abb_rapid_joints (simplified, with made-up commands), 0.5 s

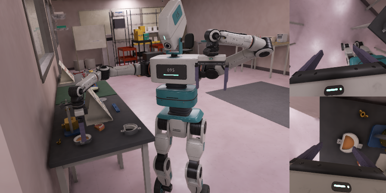R joints 96 38 -108 49 -77 82 55, 604 -386 935, 1 0 -100, -71 -71 0, 128. L joints 152 61 -116 118 129 -104 55, 313 275 1173, 0 0 -100, 0 -100 0, 128. Torso joints 382. Base. Camera 1402 439 1498, -84 -43 -32, -43 90 -7
T_ROB_R: MoveAbsJ [96.0,38.0,-107.5,49.4,-77.5,82.4,54.8], v10, fine, tool0;
T_ROB_R: g_MoveTo 127.7;
T_ROB_L: MoveAbsJ [152.2,60.8,-115.8,118.0,129.0,-103.5,55.1], v10, fine, tool0;
T_ROB_L: g_MoveTo 128.0;
Set_torso [382.1];
Set_base [0.0,0.0,0.0];

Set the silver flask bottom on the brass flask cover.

T_ROB_R: MoveAbsJ [95.9,37.6,-107.5,49.0,-77.5,82.5,54.6], v150, fine, tool0;
T_ROB_L: MoveAbsJ [152.3,61.1,-115.8,118.1,128.9,-103.6,55.0], v100, fine, tool0;
Set_base [0.0,0.0,-5.7];
